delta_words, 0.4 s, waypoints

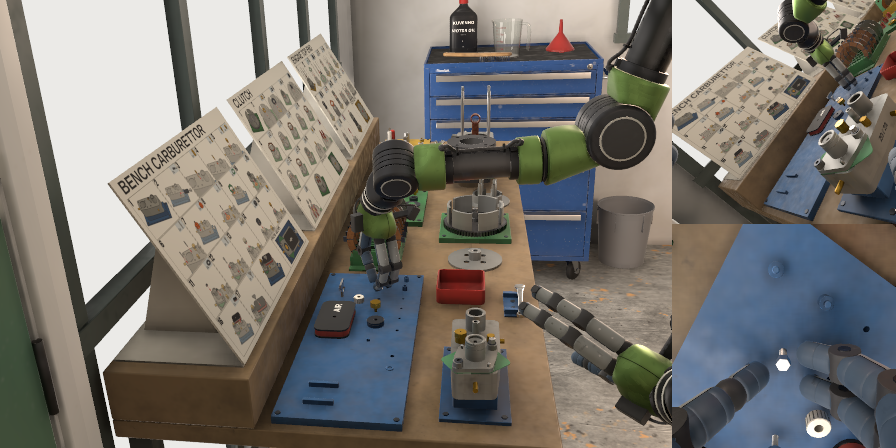R 42 584 1190, 0 100 0, 47 0 -88, 17, tips 0 -18 146, 12 16 147, -12 17 146. L 236 445 735, -56 -6 82, 50 76 40, 126, tips 0 75 145, 12 -74 147, -12 -74 147. Base. Camera 608, -2 37 93, 100 6 0

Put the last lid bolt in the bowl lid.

R right 0 tipaway 0 close 11t500506500i500495500m500495500 L right 1 near 1 tipaway 0 B500500500
